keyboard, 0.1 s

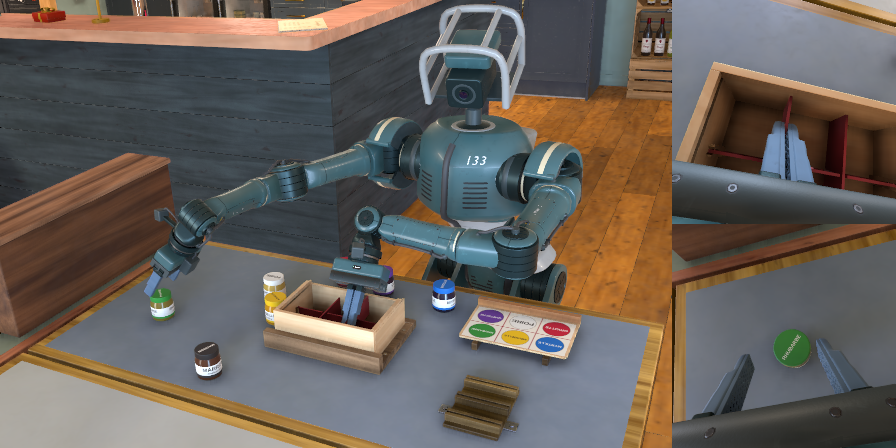R -422 745 1441, -53 81 25, 44 1 90, 69. L -16 780 1299, -28 79 -55, -89 0 45, 2. Base. Camera 840, -2 40 92, 100 5 0

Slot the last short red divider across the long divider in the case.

L> f2 x2
